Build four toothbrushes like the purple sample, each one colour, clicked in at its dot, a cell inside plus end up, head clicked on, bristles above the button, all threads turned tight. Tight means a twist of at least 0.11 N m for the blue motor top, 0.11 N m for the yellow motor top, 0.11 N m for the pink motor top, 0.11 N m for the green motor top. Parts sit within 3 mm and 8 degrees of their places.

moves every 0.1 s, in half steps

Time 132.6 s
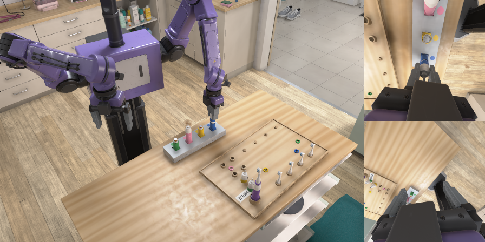C541 R438663435500600500401500513094e362608470 L526726516500600500451500587025e513599559

hold
hold
hold
hold
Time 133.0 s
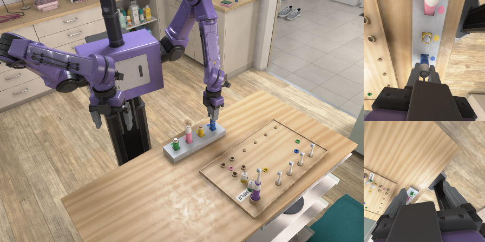C541 R437663435500600500401500513094e362608470 L526726516500600500451500587025e513600558

L500504500500538500500
L500504500500574500500
L500504500500606500500
L500504500500620500500
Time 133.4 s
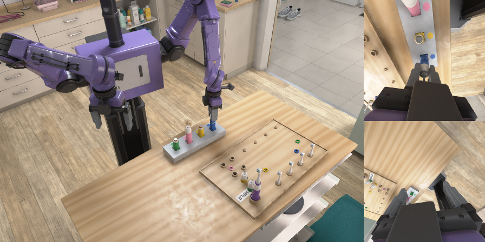C541 R437663435500600500401500513094e362608470 L526727516500600500483500599025e517601561

L500504500500626500500
L500504500500628500500
L499504502500628500500
L499504502500628500500
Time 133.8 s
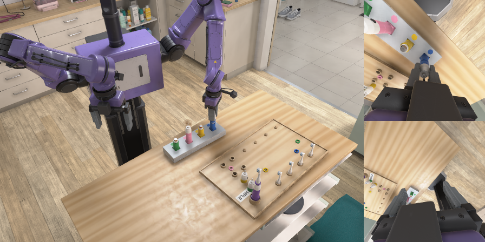C541 R438663435500600500401500513094e362608470 L526727516500600500547500588025e525606568

L499504502500628500500
L499504502500624500500
L499504502500602500500
L499504502500576500510
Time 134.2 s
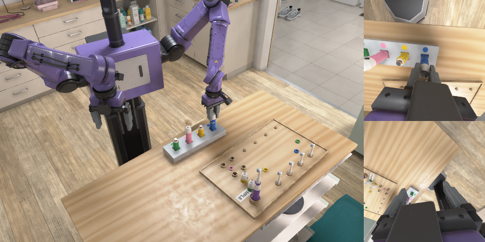C541 R438663435500600500401500513094e362608470 L526727516500600500589500545025e533612575

L499504502500544500508
hold
hold
L500500500500496500500
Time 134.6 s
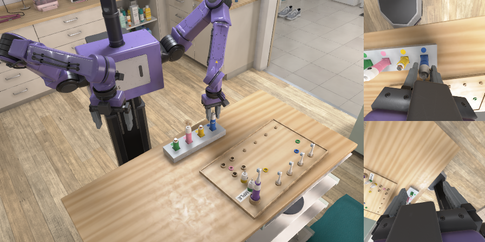C541 R438663435500600500401500513094e362608470 L526727516500600500595500532033e535615577

L500500500500458500500
L500500500500414500500
L500500500500376500500
L498498499500358500500
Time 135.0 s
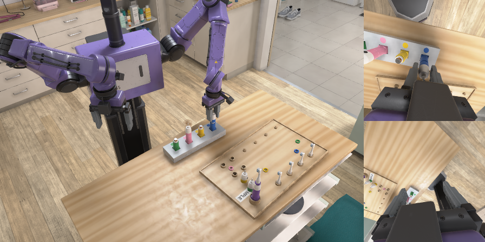C541 R438663435500600500401500513094e362608470 L526727516500600500573500568033e531611573

L498498499500350500500
L500498500500350500500
L502500501500348500500
L503500499500348500500
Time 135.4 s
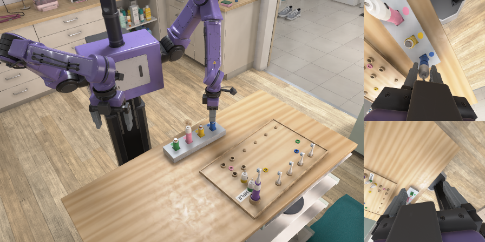C541 R438663435500600500401500513094e362608470 L526727516500600500503500600033e521603564

L501500498500348500500
L501500498500350500500
L500498500500350500500
L500498500500350500500
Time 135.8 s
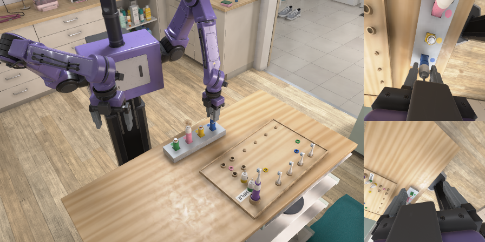C541 R438663435500600500401500513094e362608470 L526727516500600500431500572033e511599555

L500498500500350500500
L500500500500348500500
L500500500500348500500
L500500500500348500500
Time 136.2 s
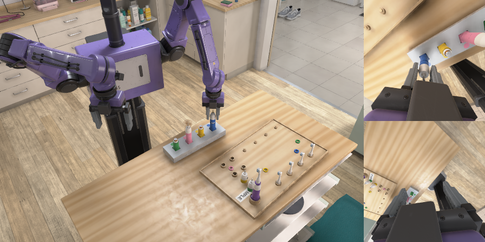C541 R438663435500600500401500513094e362608470 L526727516500600500400500500033e503598549

L500500500500350500500
L500500500499350502500
L500500500499350502500
L500500500500350500500
